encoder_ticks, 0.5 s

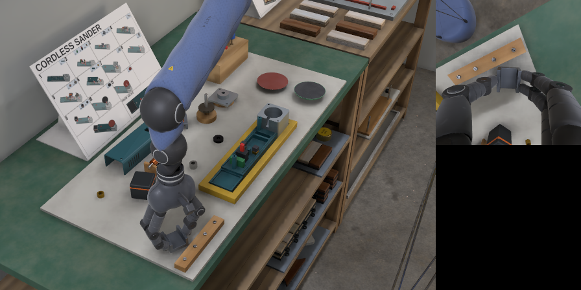R joints 80 0 -109 75 -68 -6 124, 741 179 51, 0 0 -100, 75 66 0, 42, tips 0 -32 176, 15 32 178, -15 32 178. Torso joints 929. Base. Camera 438 1167 1158, 15 -76 -63, -98 -19 0
2954,2049,803,2900,1269,1984,3459,42,0,-32,176,15,32,178,-15,32,178,929,0,0,2048

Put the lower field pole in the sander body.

3015,2099,821,3009,1229,2007,3428,27,0,-8,167,15,12,173,-15,12,173,928,0,0,2048
